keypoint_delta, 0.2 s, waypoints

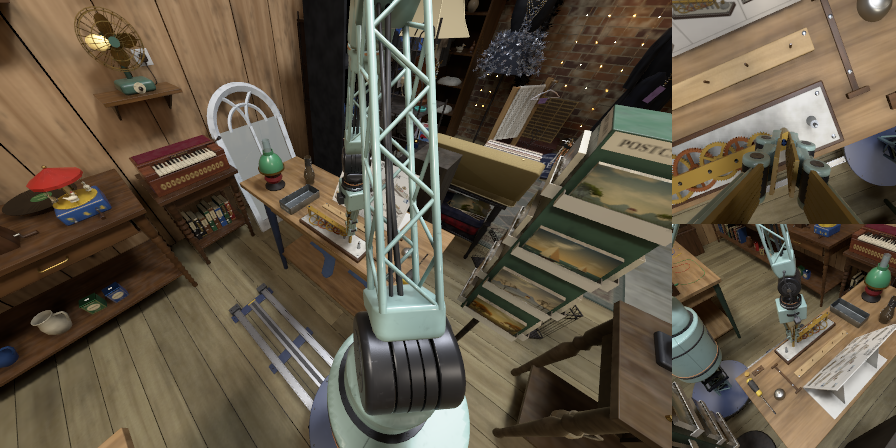R 65 712 684, 0 100 0, 29 0 -96, 7. Base. Camera 1598, 0 70 71, 100 0 0

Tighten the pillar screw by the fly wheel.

R500510500509500494491500506 B500500500
